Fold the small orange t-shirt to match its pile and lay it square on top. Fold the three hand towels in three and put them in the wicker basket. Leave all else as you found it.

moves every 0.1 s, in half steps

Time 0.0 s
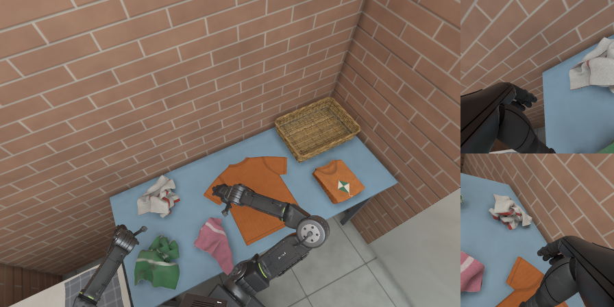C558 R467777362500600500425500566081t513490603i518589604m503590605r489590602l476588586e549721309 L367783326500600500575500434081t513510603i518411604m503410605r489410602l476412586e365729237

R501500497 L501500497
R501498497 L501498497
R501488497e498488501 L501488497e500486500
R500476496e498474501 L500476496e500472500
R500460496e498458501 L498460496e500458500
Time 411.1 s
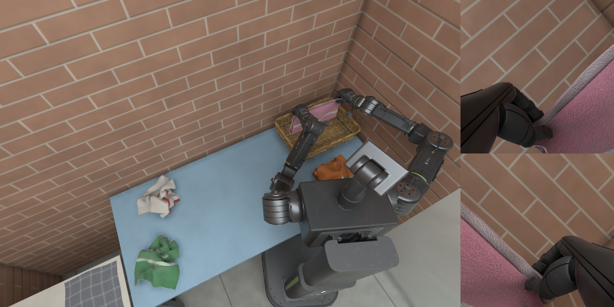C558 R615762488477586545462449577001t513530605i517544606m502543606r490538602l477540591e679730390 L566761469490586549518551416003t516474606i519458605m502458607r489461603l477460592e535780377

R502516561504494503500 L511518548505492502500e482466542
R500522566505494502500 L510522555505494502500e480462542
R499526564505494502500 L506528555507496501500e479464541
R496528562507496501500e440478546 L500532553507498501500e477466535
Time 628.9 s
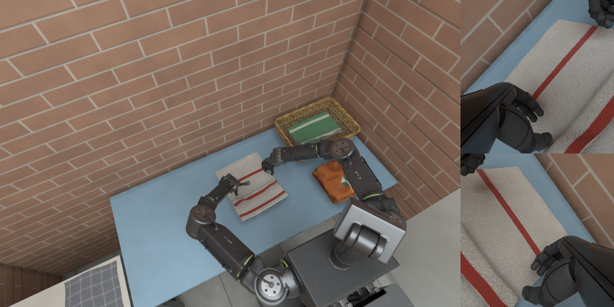C558 R526817414520595477436531571024t513521604i518558605m503558605r489558602l477560592e594730387 L481817388515595473525470408025t513479604i518442605m503442605r490442602l477440591e455727320

R502502490506502504500t500494500i500506500m500506500r500506500l500506500 L506502493506498504500t500506500i500494500m500494500r500494500l500494500
R501502479513504509500t500489500i500512500m500512500r500511500l500510500 L513502490512498507500t500511500i500489500m500489500r500489500l500488500
R500502467521504517500t500485500i500515500m500515500r501512500l500515500e533498504 L521502484524498513500t500515500i500485500m500485500r500488500l500487501e484508481
R500500458528504522500r500511500 L528502480533496518500r500489500
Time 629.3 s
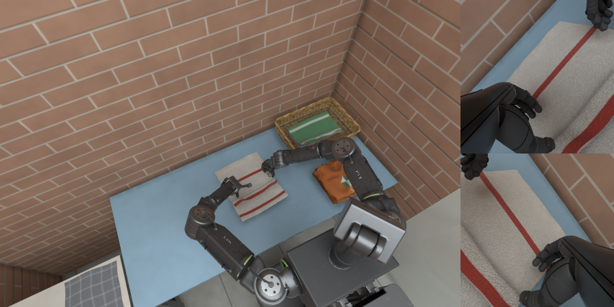C558 R526817412516597483436523573044t513512604i518568605m503568605r489567602l477570592e597729387 L482817387511597479527476407044t512488605i518432605m503432605r490433602l477429592e454727319

R500502453532506527500 L529502477538496520500
R503502454534506530500 L529502477542496518500l500498499
R507506459534506530500 L525504477542496518500
R508508465534504530500 L521508475542496518500
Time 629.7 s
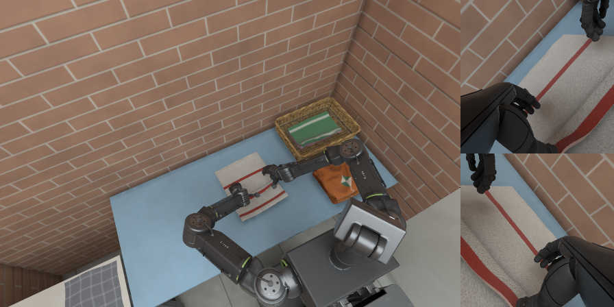C558 R526817406500600502437498577056t513505604i518574605m503573605r489574602l477576591e605734387 L486817384500600501531501405056t512495604i518426605m503426605r490426602l477427592e450733314

R511518471533504529500 L518518476541496516500
R510530475530502526500e532562483 L513530476537498513500e502554481
R511536481524500522500e521554484 L509536482529500511500
R509536487518500516500 L507536486523500507500
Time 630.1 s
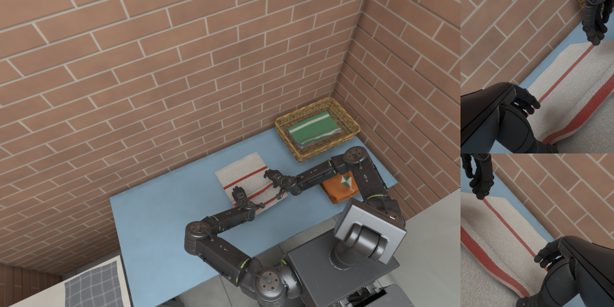C558 R527820402484597520440475576056t513505604i518574605m503573605r489574602l477576591e611745385 L488821381492597523531524408056t512495604i518426605m503426605r490426602l477427592e450742310

R507526492 L505526491513500505500
hold
hold
hold
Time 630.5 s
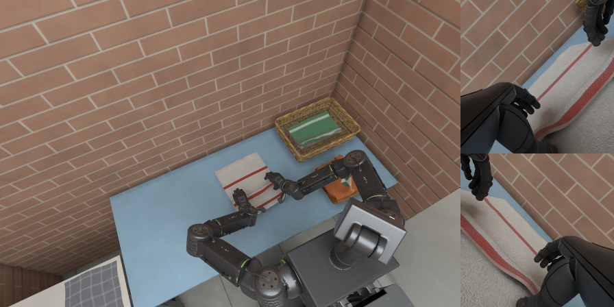C558 R527824401481595524441469575056t513505604i518574605m503573605r489574602l477576591e612748383 L489824381490595529530530410056t512495604i518426605m503426605r490426602l477427592e451746309

hold
hold
hold
L499500498
hold
hold
L500502500
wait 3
R497502504 L497500504
R494502511 L494500511502500499500
R490502520 L490500520
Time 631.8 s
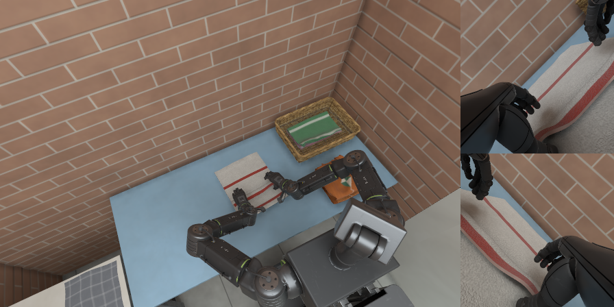C558 R527824402481595524441469575056t513505604i518574605m503573605r489574602l477576591e612749383 L488824382490595529530530410056t512495604i518426605m503426605r490426602l477427592e451746309

R486500526501498502500 L488500526
R485496529 L485496529
R483492530500498500500 L485492529
R484488532499500498500 L485488529500500500500
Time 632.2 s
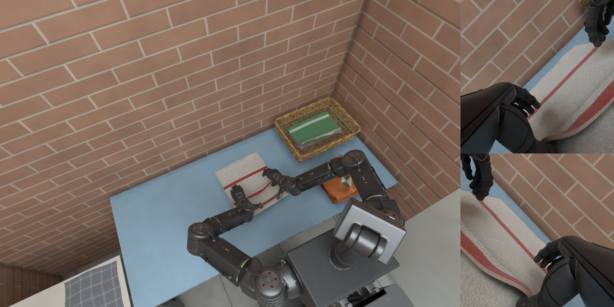C558 R524823407481595524440469574056t513505604i518574605m503573605r489574602l477576591e610748384 L486823387490595529530531410056t512495604i518426605m503426605r490426602l477427592e451746311

R483486530 L485486529497500499500e503478516
R483488530497500499500 L484488532e504476518
R484492532496500497500 L482490533496500497500
R484494532496500497500e472478506 L483494534495500498500
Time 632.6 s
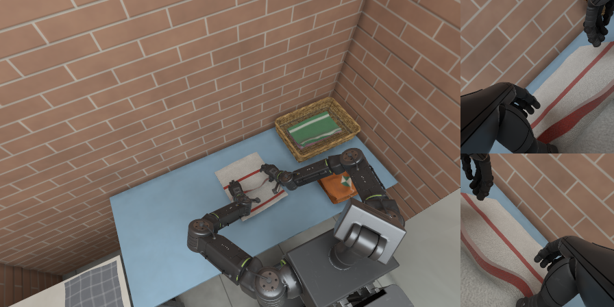C558 R521821413482596523440471575056t513505604i518574605m503573605r489574602l477576591e607746385 L483821392491596528531529409056t512495604i518426605m503426605r490426602l477427592e452743313

R482496533496500495500 L482496533495500498500
R482494533494500496500 L484496532493500499500
R481494531493500494500 L484494532492500497500
R485490529492500493500 L485488529489500496500
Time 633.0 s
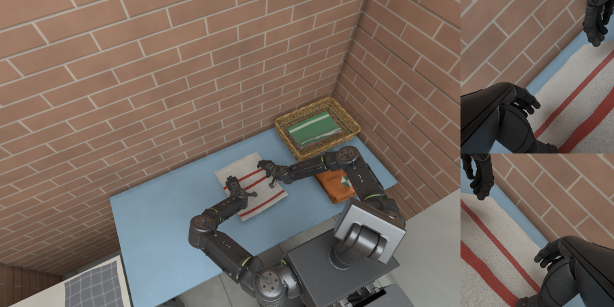C558 R518820418484597519439475575056t513505604i518574605m503573605r489574602l477576591e603742385 L480820398492597523531525408056t512495604i518426605m503426605r490426602l477427592e454741316

R488488526492500493500 L486486526489500496500
R490486520493500494500 L490486520490500498500
R491488513494500496500 L493488514493500499500
R495490509
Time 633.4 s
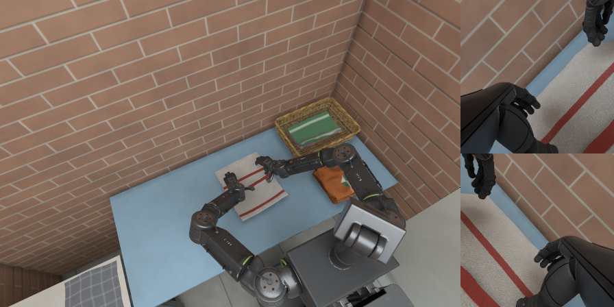C558 R516818422488598515438481576056t513505604i518574605m503573605r489574602l477576591e598739386 L478818402494598518531519407056t512495604i518426605m503426605r490426602l477427592e455737319

R499496503 L499496503
hold
hold
hold
B501500500
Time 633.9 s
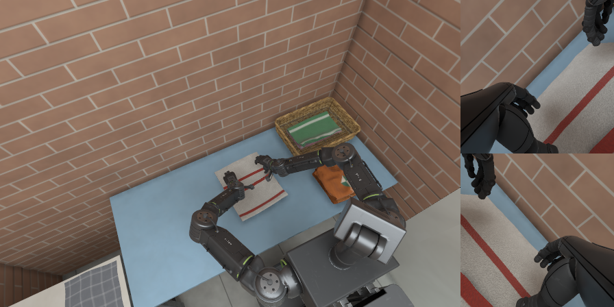C558 R516818423488598514438482577056t513505604i518574605m503573605r489574602l477576591e598738386 L477817403494598517531518407056t512495604i518426605m503426605r490426602l477427592e455736319

B508501503
B519504507
B529506510
R495508504499500498500 L495508504499500498500 B533506511
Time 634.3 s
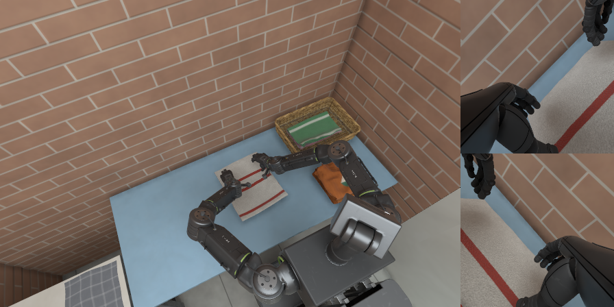C558 R510817427488598514437481576056t513505604i518574605m503573605r489574602l477576591e591738392 L472817406494598517533518407056t512495604i518426605m503426605r490426602l477427592e451737323

R496504502 L496506502 B529505510
B518504506
hold
hold
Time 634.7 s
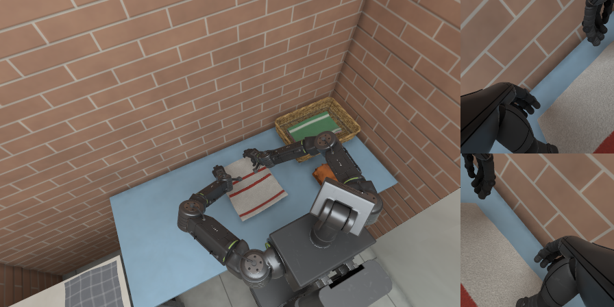C558 R501818434488598513435482574056t513505604i518574605m503573605r489574602l477576591e585738400 L463818413494598516535517408056t512495604i518426605m503426605r490426602l477427592e444736327

hold
hold
hold
hold
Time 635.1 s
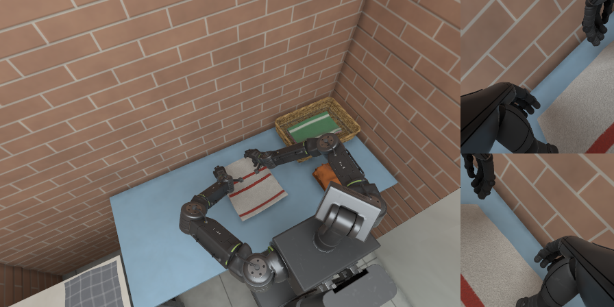C558 R502818433488598513436482574056t513505604i518574605m503573605r489574602l477576591e585738400 L464818412494598517535518408056t512495604i518426605m503426605r490426602l477427592e445737327

hold
hold
hold
hold
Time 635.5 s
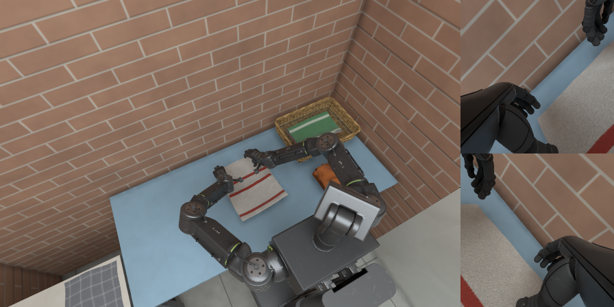C558 R502817433488598514436482574056t513505604i518574605m503573605r489574602l477576591e585738400 L464817411494598517535518408056t512495604i518426605m503426605r490426602l477427592e445737327

hold
R505504506497502499500t500504500i500497500m500497500r500498500l500497500 L497504504497500499500t500497500i500504500m500503500r500502500l499500499
R510506513496502495500t500506500i500495500m500495500r500496500l500495500 L494506507495500498500t500495500i500506500m500505500r500504500l499502499
R518512525492504493500i500495500m500495500r500496500l500496500 L491512513490502498500t500495500r500504500
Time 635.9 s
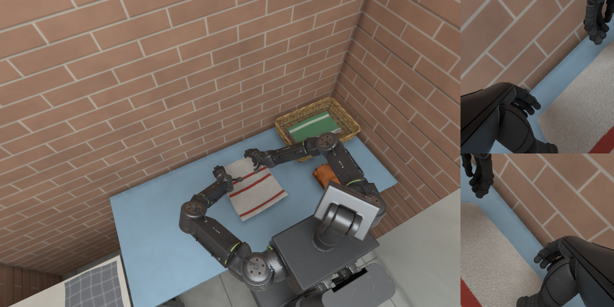C558 R502818434489599512436483575051t513508604i518571605m503571605r489572602l477572593e584737400 L463818412495599515535516408051t513493604i518429605m503428605r490428602l477429593e445736328

R524516533489506492500t500505500i500498500m500499500r500496500l500498499 L487516519488502497500i500502500m500501500r500504500l500502499
R528518540489508490500t500512499i500494500m500497500l499501499 L484518523485502496500t501488499i500506500m500503500
R528516542489510490500t500502500i500498500m500499500l499502498e486498498 L483516526487502495500t500498500i500502500m500501500
R528516540489508492500t500498500i500499500l499502499e488504497 L484516523487500495500t500490499i500506500m500504500e528504527
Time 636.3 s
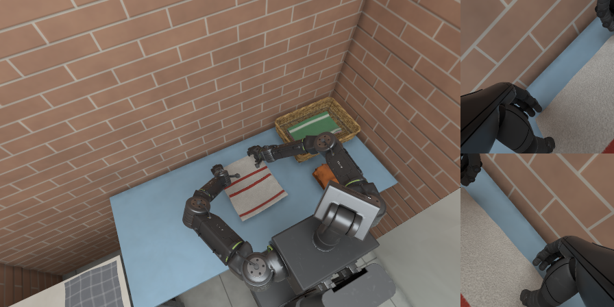C558 R507821441495600506438492578037t513517604i518566605m504568605r489569602l478568593e582736399 L461821416497600507534508406039t513485604i518435605m503432605r490431602l477431592e449736332

R523514535489508492500i500502500l499502499e489512496 L486512522489500494500t499504500i500498500m500501500e525510521
R519512526492506493500l500501499e491512495 L490512516489500496500
R514508520493504494500e496514495 L493508512m500499500
R510506511e498510496 L496506506497502499500i500498500
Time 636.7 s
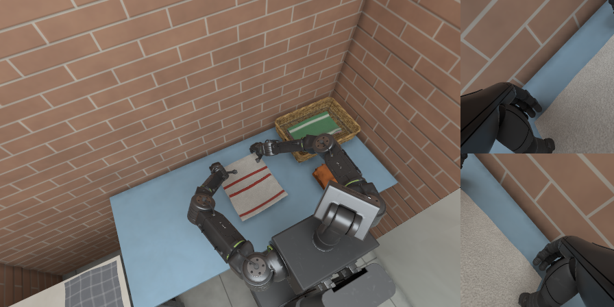C558 R510823446499600500441499581043t513512604i518568605m504568605r489569602l477569592e581738399 L459823419500600501534501406042t512487604i518433605m503433605r490431602l477431592e453737335

Re496502497
L502500499500500500500
L501500497
hold
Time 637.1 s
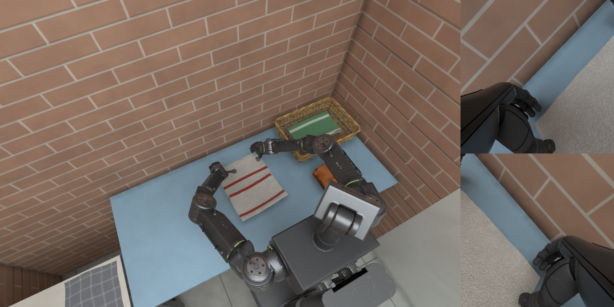C558 R511823447500600500441500581044t513511604i518568605m504568605r489569602l477570592e581739399 L459823420500600500534500406043t512488604i518432605m503432605r490431602l477431592e454738336

hold
R503508496 L502508495
R503516496502502499500 L502516495
R503522496 L504522494
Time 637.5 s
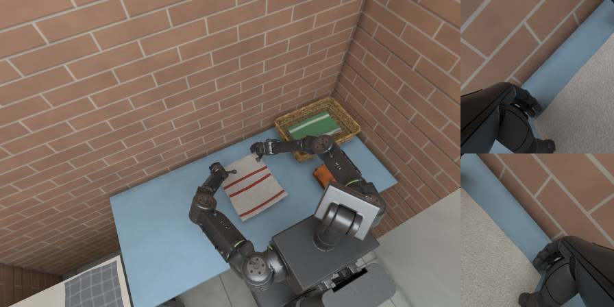C558 R511825447500600500442500581044t513511604i518568605m504568605r489569602l477570592e581740398 L459825419500600500534500406043t512488604i518432605m503432605r490431602l477431592e454738336

R502524495 L504524494
L502518495
hold
hold
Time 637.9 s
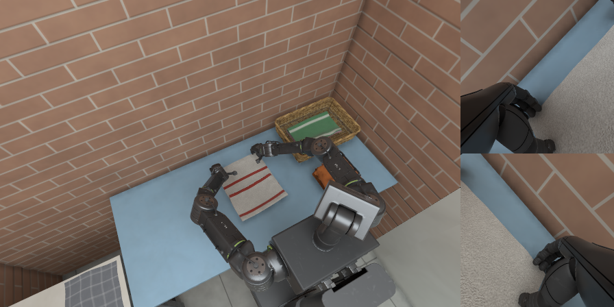C558 R511827447500600500442500582044t513511604i518568605m504568605r489569602l477570592e580742398 L459827419500600500534500406043t512488604i518432605m503432605r490431602l477431592e455741336

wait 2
R501502497
L501502497
R501504497 L501504497
L501506497
R501504497 L501508497
L501510497
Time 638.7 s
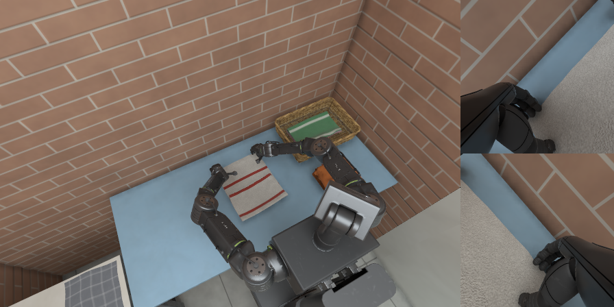C558 R511827447500600500442500582044t513511604i518568605m504568605r489569602l477570592e580742397 L459828419500600500534500406043t512488604i518432605m503432605r490431602l477431592e455741336

R501504497 Lt501501500
R501506497
hold
hold
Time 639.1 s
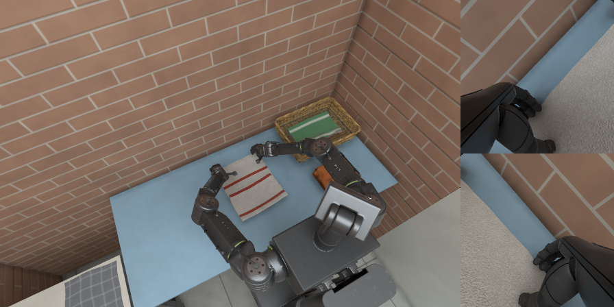C558 R511828447500600501442500582044t513511604i518568605m504568605r489569602l477570592e579743397 L459828419500600500534500406043t512489605i518433605m503433605r490431602l477431592e455742336

Lt501501501
hold
Rt500499501
hold
Li499500500
hold
Rm500500501 Lt501502500
Rt500498500 Lm501499501
Rt500501499i500497500m500497500r500497500l500497500 Lt501498500i500502501m500502501r500503500l500502500
R503506496t500504499i500495500m500495500r500495500l500495500 L502508495t500495500i500505500m500505500r500505500l500505500
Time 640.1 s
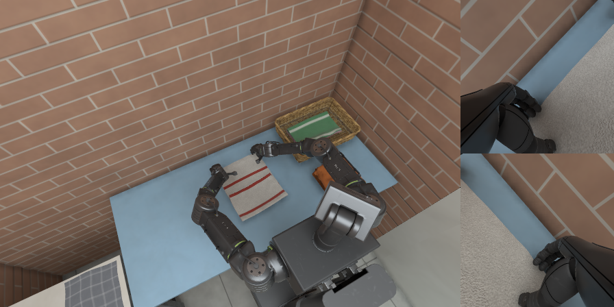C558 R511828447500600500442500582042t512512605i518567605m503567605r489567602l477568592e579743397 L459828419500600500534500406043t512488605i517433606m504433606r490433602l477432592e455742336

Rt500505500m500495500r500495500 Lr500505500
R505506496i500495500m500495500r500494500l500495500 L503508492i501505500m500505500r500505500l500505500
R504506494t500504500i500495500m500495500r500494500l500495500 Lt500495500i501505500m500505500r500506500l500505500
R504506494t500505500i500495500m500495500r500494500l500495500 L501506493t500495500i500505500m500505500r500506500l500505500
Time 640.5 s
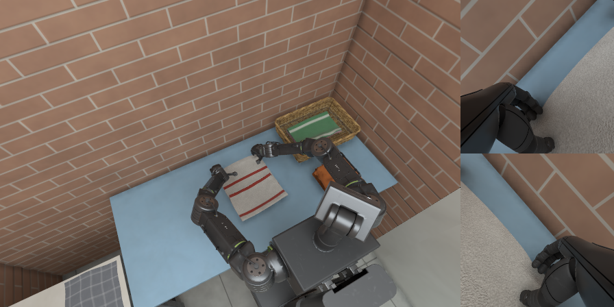C558 R511828446500600501442500582033t512515605i518561605m504561605r489560603l477562592e580743397 L459828418500600500534500406034t512485605i518438606m503439605r490440603l477438592e455741336

R504506494t500505500i500495500m500495500r500494500l500495500 L501508493t500495500i500506500m500505500r500506500l500505500
R505506496t500505500i500495500m500495500r500494500l500495500 L501508493t500494500i500506500m500505500r500506500l500505500
R505506496t500506500i500495500m500495500r500494500l500495500 L501508493t500494500i500506500m500505500r500506500l500505500
R505506496t500506500i500494500m500495500r500494500l500495500 L501508493t500493499i500506499m500505500r500506500l500505500
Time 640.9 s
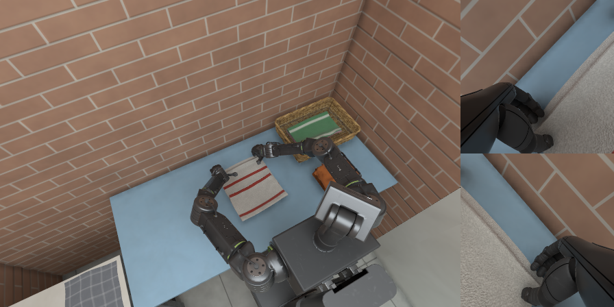C558 R512828445500600500442500581023t512520605i518556606m504555605r489553603l477556592e581742398 L459828418500600500534500406024t512482605i518444606m503445605r490447603l477444592e454741335

R505508496t500506500i500494500m500495500r500494500l500495500 L502508495t501493499i500507499m500505500r500506500l500505500
R505506496t500507500i500494500m500495500r500494500l500495500 L502508495t501493499m500504500r500506500l500505500
R505506496t501507500i500494500m500495500r500494499l500495500 L501508493i500504500m500504500r500506500l500505500
R505508496t501508499i500494499m500495500r500494499l500495500 L501508493t500495500i499504500m500504500r500506499l500505500
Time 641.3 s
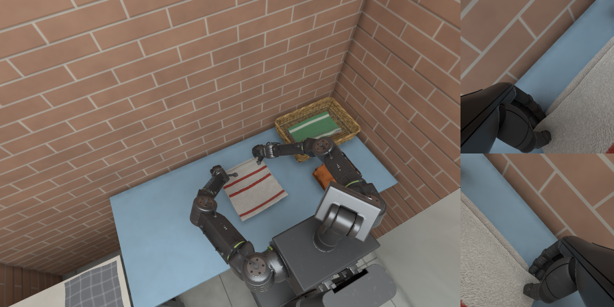C558 R512828445500600500442500581012t512525605i518550606m504549605r489545602l477550592e581742398 L460828417500600500534500406013t512476604i518450605m504450605r490454603l477450592e454741335

R505508496t501508499i500493499m500495500r500494500l500495500 L501508493i499504500m500504500r500506499l500505500
Rt500508499i500493500m500495500r500495500l500495500 Lt500495500i500505500m500504500r500506500l500506500
R504506498m500495500r500495500l500495500 L500510496498500501500t500494500i500505500m500504500r500505500l500506500
Rt500502499i500493498m500494499l500495500 Lt500494500i500506500m500505500l501506500
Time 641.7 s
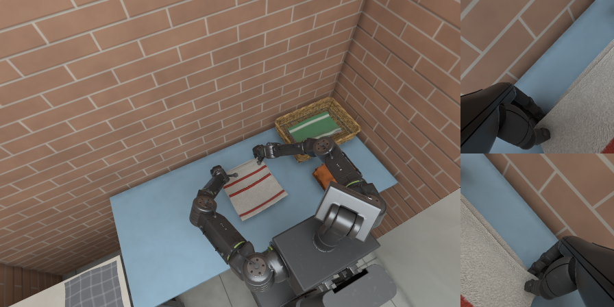C558 R512828445500600501442500581004t512529605i518545606m504545606r489539602l477544592e582742398 L460828417500600500534500406007t512473605i518454606m503454605r489461602l476457592e453741335

Ri500492497m500494499l500495500 Lt500493500i500506499m500505500
Ri499496499m500494499 Lt500497499i500507498m500506499
Rt501509498i499495498m500499499 L500510496i500507498m500506499
Rt502520494i498491496m500498498 Lt500493498i499502499m500501499
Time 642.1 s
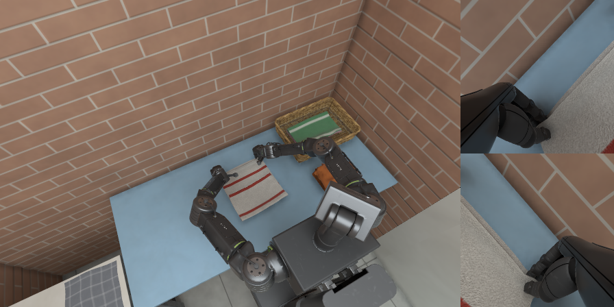C558 R512828445500600500442500581002t512527605i518541605m503541605r489538602l477540592e582742398 L460828417500600500534500406004t512474605i519457606m503458606r490462602l477460592e454741335

Rt503529488i498485493m500495496 Lt501483495i498507497m500503498
Rt504531486i498484492 L500508496t503473490i498511495m501505496
Lt504468486i499514493m501508496
hold
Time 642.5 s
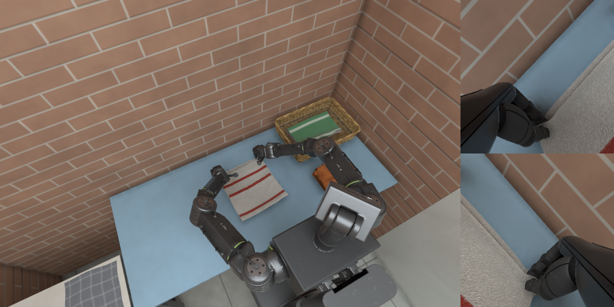C558 R512828444500600500442500581000t513530605i518542606m502541604r489538602l477539592e582742398 L460828417500600500534500406001t512471605i516457606m504457605r490462602l477460592e454741335

Ri498483492 Lt504469486
hold
Li500516493
R503500496 L500502496503500501500
R505490491503500501500m501494497 L502492490
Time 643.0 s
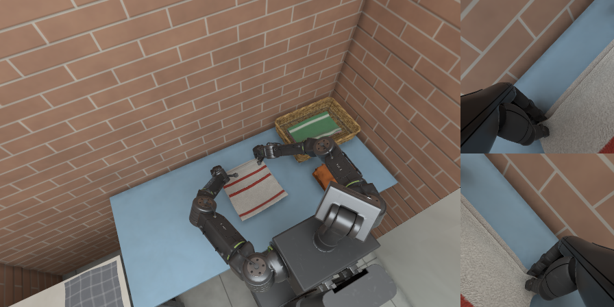C558 R512828444500600500442500582000t513530605i518543606m502541604r489538602l477539592e582742398 L460828416500600500534500406000t512470605i518457606m504457605r490462602l477460592e453741335

R511476481506500504500 L509478481505500502500
R518458472508500507500 L515460466511500504500
R522444463511500508500 L522444457513502505500
R525440455511498510500 L524438453515502504500
